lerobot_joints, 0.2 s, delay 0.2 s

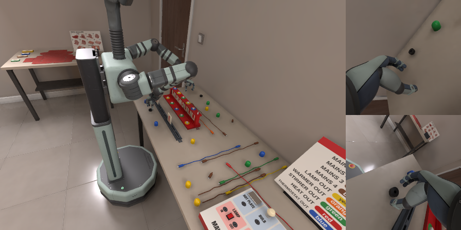R joints 106 7 48 131 11 18 -86, 239 53 39, 1 -1 -100, -17 99 -1, 48, tips 13 9 105, 20 69 105, 6 69 106, -8 34 55. L joints 107 21 43 79 33 10 -29, 639 172 66, 0 0 -100, -100 1 0, 53, tips 13 -6 105, 20 -71 106, 6 -72 105, -9 -34 56. Torso joints 689. Base. Camera -52 -903 714, 36 71 -60, 91 -41 7
{"right_j1.pos": 105.7, "right_j2.pos": 6.8, "right_j3.pos": 47.9, "right_j4.pos": 130.9, "right_j5.pos": 11.5, "right_j6.pos": 18.1, "right_j7.pos": -86.3, "right_grip.pos": 59, "right_thumb_x.pos": 12.7, "right_thumb_y.pos": 8.7, "right_thumb_z.pos": 104.6, "right_index_x.pos": 20.1, "right_index_y.pos": 69.4, "right_index_z.pos": 105.5, "right_middle_x.pos": 5.6, "right_middle_y.pos": 68.9, "right_middle_z.pos": 105.7, "right_ring_x.pos": -8.2, "right_ring_y.pos": 34.1, "right_ring_z.pos": 55.4, "left_j1.pos": 106.9, "left_j2.pos": 21.2, "left_j3.pos": 42.6, "left_j4.pos": 79.3, "left_j5.pos": 32.9, "left_j6.pos": 10.1, "left_j7.pos": -28.9, "left_grip.pos": 65, "left_thumb_x.pos": 13.1, "left_thumb_y.pos": -6.4, "left_thumb_z.pos": 104.7, "left_index_x.pos": 19.7, "left_index_y.pos": -71.3, "left_index_z.pos": 105.5, "left_middle_x.pos": 5.6, "left_middle_y.pos": -71.7, "left_middle_z.pos": 105.2, "left_ring_x.pos": -8.5, "left_ring_y.pos": -33.8, "left_ring_z.pos": 55.6, "t1.pos": 688.6, "forward.pos": 0.0, "left.pos": 0.0, "turn_left.pos": 0.0}

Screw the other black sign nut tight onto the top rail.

{"right_j1.pos": 101.7, "right_j2.pos": 6.1, "right_j3.pos": 45.9, "right_j4.pos": 128.3, "right_j5.pos": 9.5, "right_j6.pos": 19.0, "right_j7.pos": -89.7, "right_grip.pos": 42, "right_thumb_x.pos": 12.8, "right_thumb_y.pos": 15.4, "right_thumb_z.pos": 104.6, "right_index_x.pos": 20.1, "right_index_y.pos": 61.6, "right_index_z.pos": 105.5, "right_middle_x.pos": 5.6, "right_middle_y.pos": 60.0, "right_middle_z.pos": 105.7, "right_ring_x.pos": -8.2, "right_ring_y.pos": 34.3, "right_ring_z.pos": 55.0, "left_j1.pos": 105.7, "left_j2.pos": 18.2, "left_j3.pos": 42.6, "left_j4.pos": 71.1, "left_j5.pos": 32.7, "left_j6.pos": 4.7, "left_j7.pos": -30.6, "left_grip.pos": 65, "left_thumb_x.pos": 13.0, "left_thumb_y.pos": -6.2, "left_thumb_z.pos": 104.7, "left_index_x.pos": 19.7, "left_index_y.pos": -71.3, "left_index_z.pos": 105.5, "left_middle_x.pos": 5.6, "left_middle_y.pos": -71.9, "left_middle_z.pos": 105.2, "left_ring_x.pos": -8.6, "left_ring_y.pos": -33.8, "left_ring_z.pos": 54.9, "t1.pos": 688.6, "forward.pos": 0.0, "left.pos": 0.0, "turn_left.pos": 0.0}
